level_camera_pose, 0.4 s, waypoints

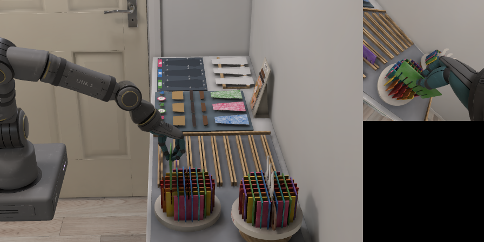R -31 822 1287, 0 100 1, 100 0 4, 0, tips 12 33 105, 16 43 105, 4 44 103. Base. Camera 1811, 0 49 87, 100 0 0
R492705572500600501600500504000t500500500i500500500m500500500 B500500500

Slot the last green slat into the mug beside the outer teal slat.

R492707572504600509600495507000t501511496i500490496m500496498
